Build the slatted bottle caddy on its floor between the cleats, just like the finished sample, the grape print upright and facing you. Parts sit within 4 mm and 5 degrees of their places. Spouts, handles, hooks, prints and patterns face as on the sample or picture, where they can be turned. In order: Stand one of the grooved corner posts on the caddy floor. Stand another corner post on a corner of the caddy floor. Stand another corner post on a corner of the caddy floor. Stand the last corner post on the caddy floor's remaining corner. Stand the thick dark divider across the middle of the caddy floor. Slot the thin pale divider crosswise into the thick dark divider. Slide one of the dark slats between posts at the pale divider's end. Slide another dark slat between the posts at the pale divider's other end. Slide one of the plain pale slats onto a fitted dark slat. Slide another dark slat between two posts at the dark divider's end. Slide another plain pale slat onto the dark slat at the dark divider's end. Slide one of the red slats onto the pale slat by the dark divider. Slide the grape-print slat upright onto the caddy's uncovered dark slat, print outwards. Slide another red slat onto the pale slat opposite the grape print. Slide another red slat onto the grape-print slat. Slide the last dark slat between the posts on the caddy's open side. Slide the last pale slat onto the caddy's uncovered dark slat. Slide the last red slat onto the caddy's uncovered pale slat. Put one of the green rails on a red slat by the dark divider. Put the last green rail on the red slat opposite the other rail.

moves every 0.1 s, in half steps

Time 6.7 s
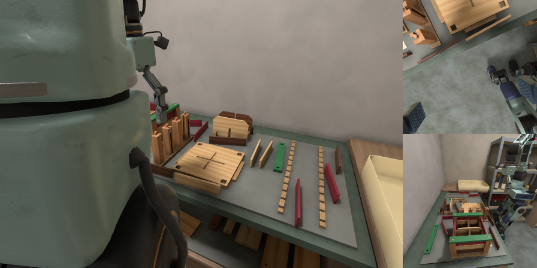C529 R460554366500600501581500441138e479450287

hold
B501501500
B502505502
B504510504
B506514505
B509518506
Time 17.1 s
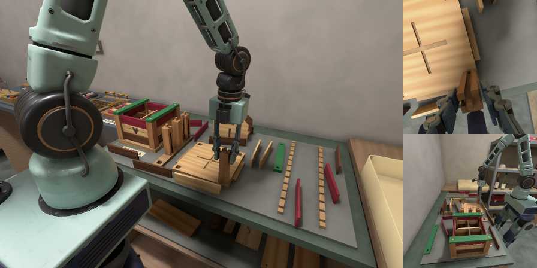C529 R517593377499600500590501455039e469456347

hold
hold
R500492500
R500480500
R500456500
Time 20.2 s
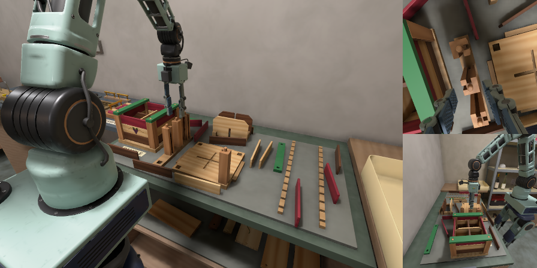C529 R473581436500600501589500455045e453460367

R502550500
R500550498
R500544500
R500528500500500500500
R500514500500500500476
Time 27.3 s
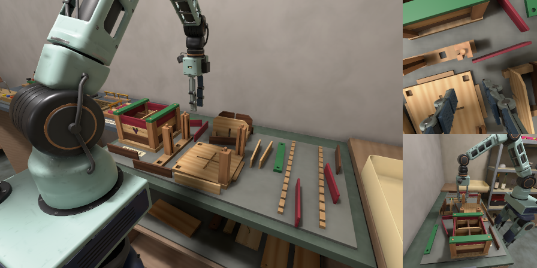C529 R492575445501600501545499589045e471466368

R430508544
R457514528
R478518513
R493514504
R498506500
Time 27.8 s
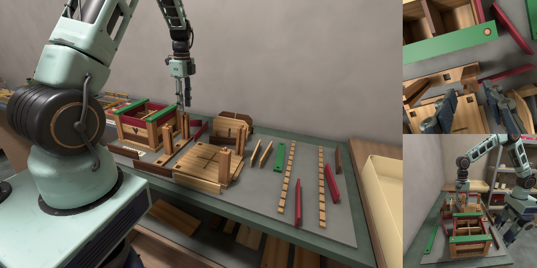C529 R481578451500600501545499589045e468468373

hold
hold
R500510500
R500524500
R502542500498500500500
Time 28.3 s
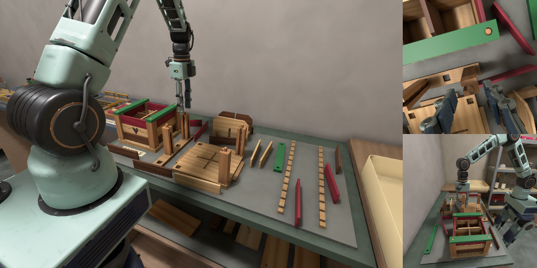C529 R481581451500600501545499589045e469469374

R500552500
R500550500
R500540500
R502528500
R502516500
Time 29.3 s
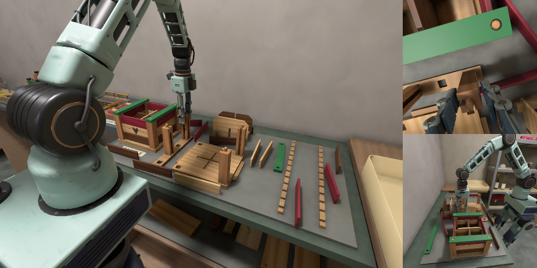C529 R481593451500600500545500589033e471474379

hold
hold
hold
R500498500
R500490500500500500490
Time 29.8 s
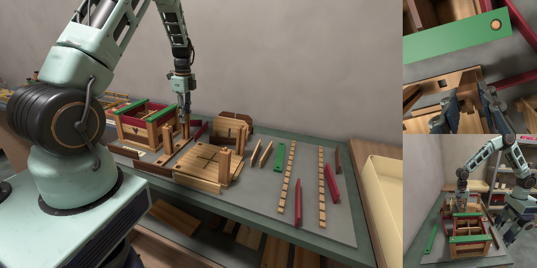C529 R481593451500600500545500589028e471474379

R500476500
R503450497
R510432492
R531440473
R550466455
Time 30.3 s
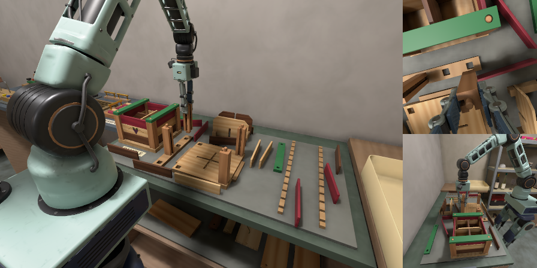C529 R486580447500600501545499589028e470468373

R564504445
R562534446
R543542462
R522532479
R509516492
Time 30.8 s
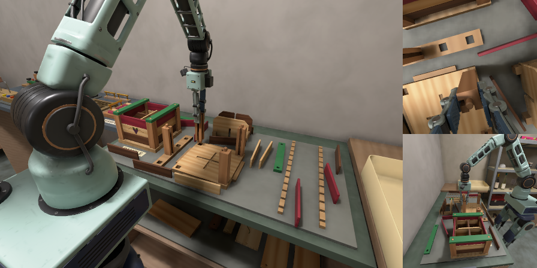C529 R497587437500600500545500589028e475467367

hold
hold
hold
R500504500500498500500
R500508500
R500510500
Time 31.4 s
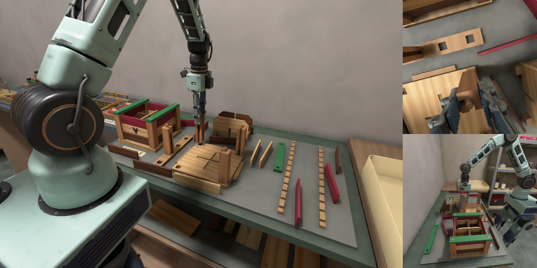C529 R497588437500600500544500590028e476468368

R500510500
R500510500
R500510500
R500512500
R500520500
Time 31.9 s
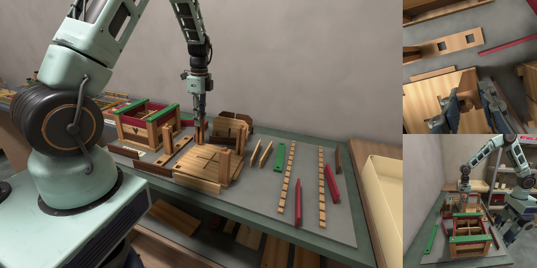C529 R497590437500600500544500590028e476469369

R500524500
R500528500
R500532500
R500532500
hold
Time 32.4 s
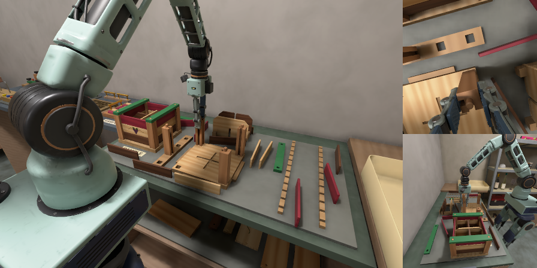C529 R497592437500600500544500590028e477470370

hold
R500516500
R500504500500500500511
R500502500
hold
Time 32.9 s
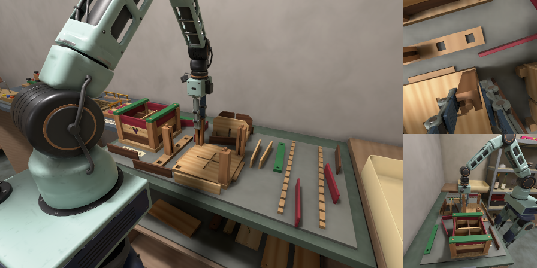C529 R497593437500600500544500590040e477470370

hold
R500496500
R500488500
R500476500
R498448500
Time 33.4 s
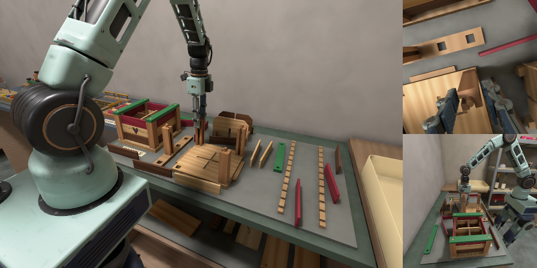C529 R497590437500600500544500590039e476469369

R491424496
R468428484
R443450471500500500506
R415474459
R399492448
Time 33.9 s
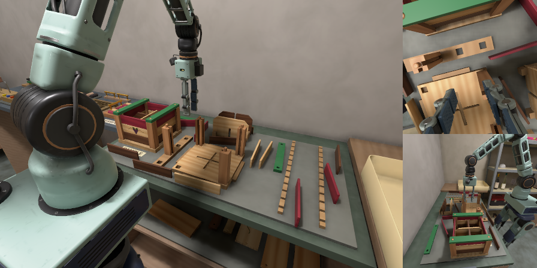C529 R485575431500600501544499590045e466459358

R399502448
R413506455
R442514469
R468520484
R489516494
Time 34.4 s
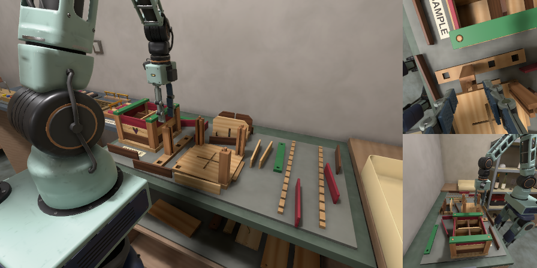C529 R466577421501600501544499590045e457454352

hold
hold
hold
R502512502
R502526502
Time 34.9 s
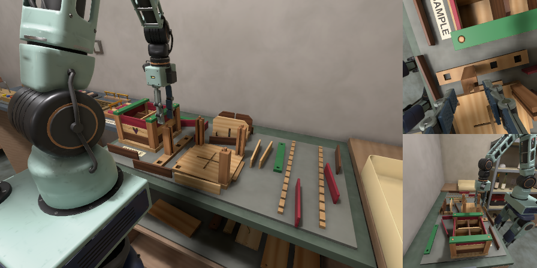C529 R465579421500600500544500590045e457454353

R500540502502502500500
R500550500
R500550498
R500542500
R500528500
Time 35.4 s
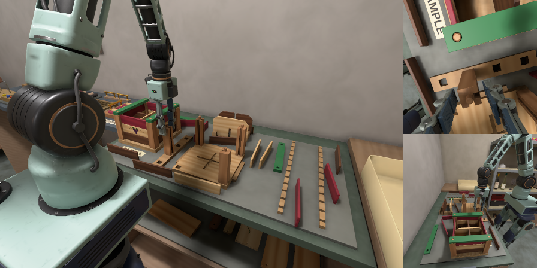C529 R465591421500600501545499589045e461458360

R500514500
R500506500
R500502500
hold
R500500500500500500476
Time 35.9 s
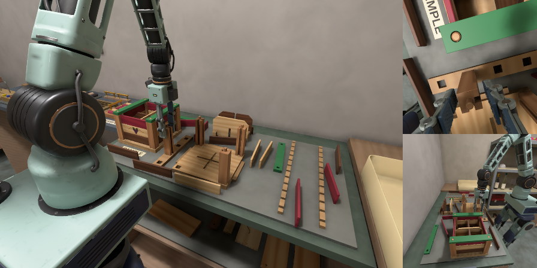C529 R465593421500600501545499589045e461458361

hold
R500500500
hold
hold
hold
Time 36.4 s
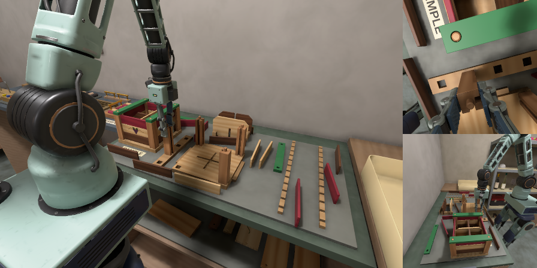C529 R465593421500600501545499589028e461459361

R500498500
R500490500500500500490
R500480500
R502464498
R503452493
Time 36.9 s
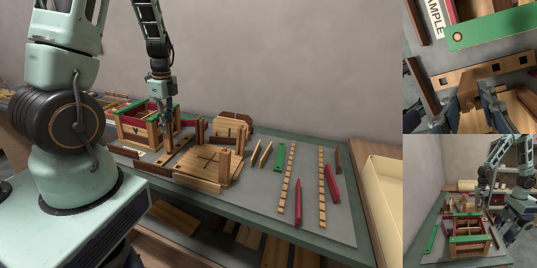C529 R466587421500600501545499589028e460457358

R511462475
R521480457
R531494434
R538500418
R536504421
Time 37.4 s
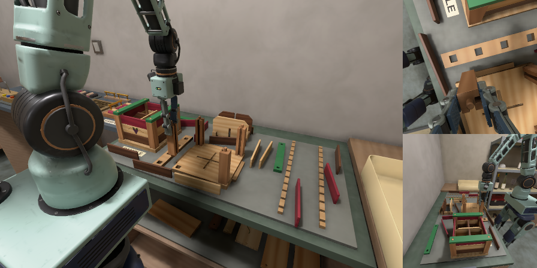C529 R473584405500600502545498589028e456452346

R531510434
R520516459
R510518481
R503512493
hold
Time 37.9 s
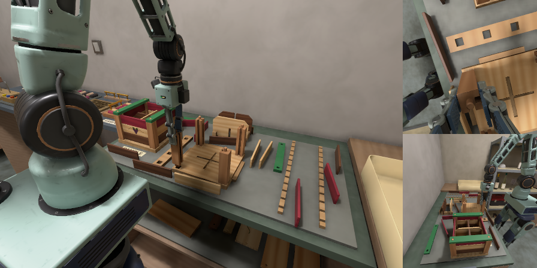C529 R477587397500600501545499589028e456451342

R500500500
hold
hold
hold
R500504502
R500508502502498500500
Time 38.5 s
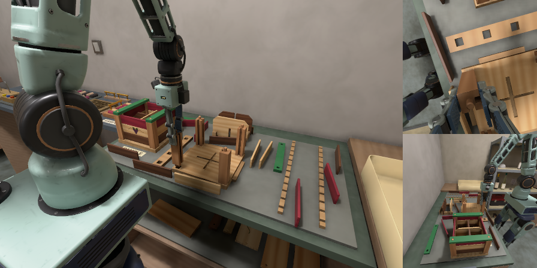C529 R477588397500600501545499589028e457451343

R500510500
R500508498
R500508500
R500510502
R500514500
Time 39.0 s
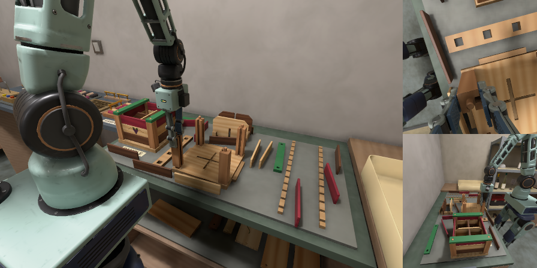C529 R477590397501600502544498590028e458451344

R500518500
R500522500
R500526500
R500528500
R500526500
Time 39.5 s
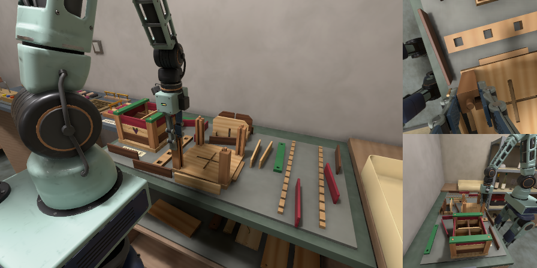C529 R477592397501600502544498590028e460452346

R500528500
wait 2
R500514500
R500504500500500500511
R500502500
hold
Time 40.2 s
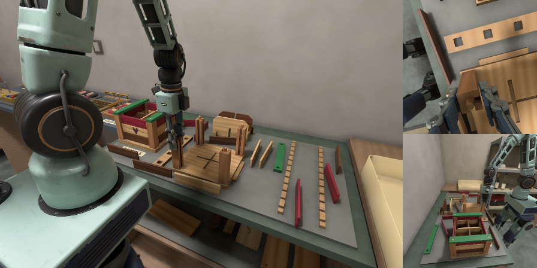C529 R477593397501600502544498590037e460453346

R500500500
R500498500
R500490500
R500478500
R502452502
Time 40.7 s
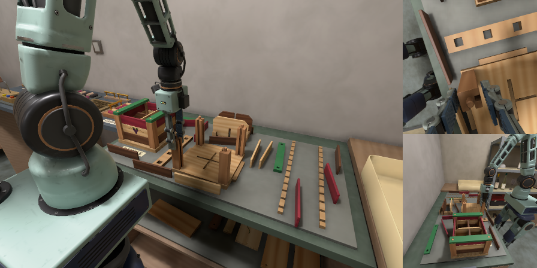C529 R477590397501600502544498590039e458452344

R505430505
R517426521
R533436540
R553462564
R569484581500500500500
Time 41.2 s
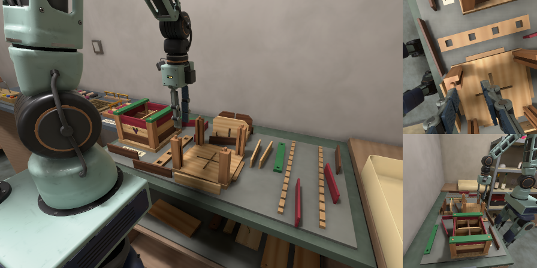C529 R484573405501600502544498590039e455450340

R577498592502500500500
R579500593502500500487
R579500593
R579502593503500497500
R577502594
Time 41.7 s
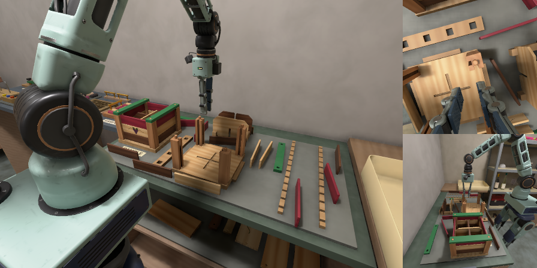C529 R505573431501600502544498590026e473462358

R577500594
R579500593
R579504593503500497500
R575516590
R572530587
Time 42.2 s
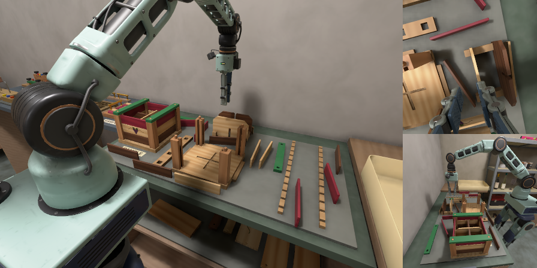C529 R527574456501600503544497590026e487484378

R563548576503500497500
R555564566
R539560547
R520540526
R508518510
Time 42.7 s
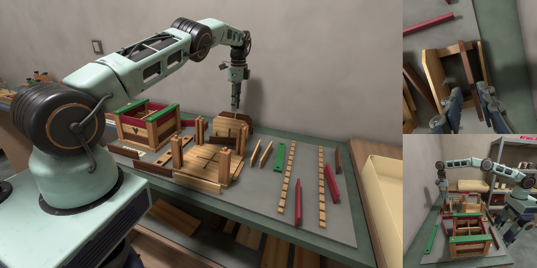C529 R539588470502600504544496590026e491514393

hold
hold
hold
R500500502
R501506504500502500500
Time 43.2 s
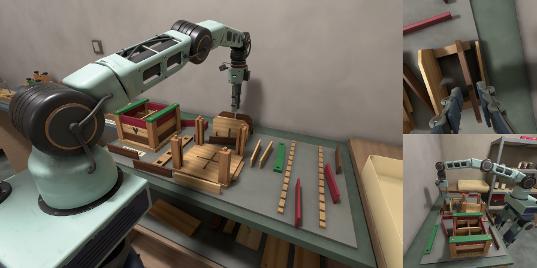C529 R539588470503600504544495590026e491514393

R501516504498502500500
R502526502
R502532500
R502530500
R500526502
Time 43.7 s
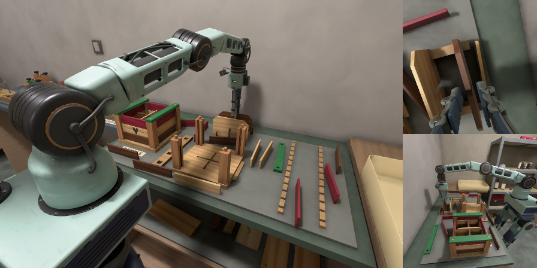C529 R540595471502600503545496589026e491520394

R500518502
R500510500500500500482
hold
hold
hold
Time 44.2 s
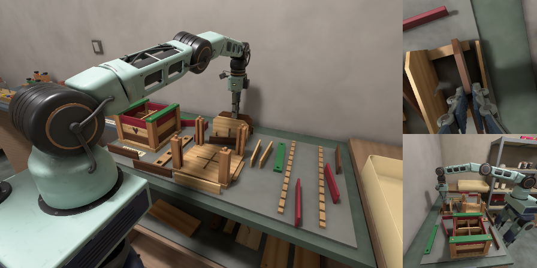C529 R540598471502600503545496589009e492521394

hold
R500494502
R500490502500500500497
R500482502
R500478500
